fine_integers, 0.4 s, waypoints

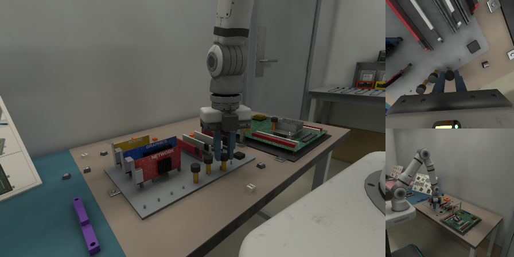R 424 -27 46, 0 1 -100, -39 -92 -1, 22. Base. Camera 83 274 268, 81 -50 -32, -54 -84 -3
42355,-2682,4585,-30740,6160,-41,2192,0,0,0

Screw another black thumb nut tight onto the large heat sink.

42400,-3306,7927,-30855,5556,-41,1701,16,0,-1
